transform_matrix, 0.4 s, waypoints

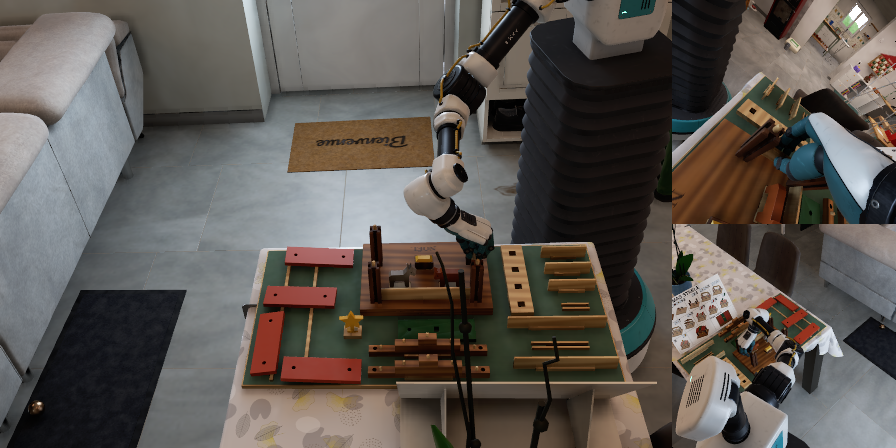R 376 -484 106, 2 4 -100, 24 97 4, 1, tips 15 38 125, 25 55 126, 7 54 126, -10 43 56, -22 42 51. Base. Camera 1486 -908 1254, -75 8 -66, 18 98 -9
matrix: -0.972 0.235 0.017 0.376 0.236 0.971 0.037 -0.484 -0.008 0.040 -0.999 0.106; gripper: 0.001; thumb: 0.015 0.038 0.125; index: 0.025 0.055 0.126; middle: 0.007 0.054 0.126; ring: -0.010 0.043 0.056; little: -0.022 0.042 0.051
base: 0.000 0.000 0.000

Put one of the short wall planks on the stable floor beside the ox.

matrix: -0.972 0.235 0.018 0.377 0.236 0.971 0.033 -0.484 -0.010 0.036 -0.999 0.069; gripper: 0.000; thumb: 0.015 0.051 0.121; index: 0.023 0.049 0.124; middle: 0.006 0.047 0.123; little: -0.021 0.042 0.051
